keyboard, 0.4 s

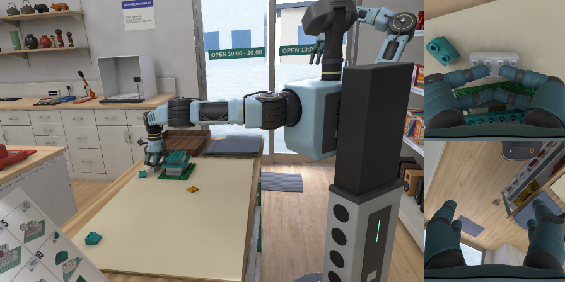R 511 92 1365, 0 100 0, -89 0 -46, 112, tips 19 -66 131, 19 66 131, -19 66 131, -19 -66 131. L -262 493 1166, 0 100 0, 39 0 92, 12, tips 19 14 109, 19 -14 109, -19 -7 105, -19 7 105. Base. Camera 518, -2 31 95, 100 6 0

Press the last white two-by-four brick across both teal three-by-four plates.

L> a1 r45 x12
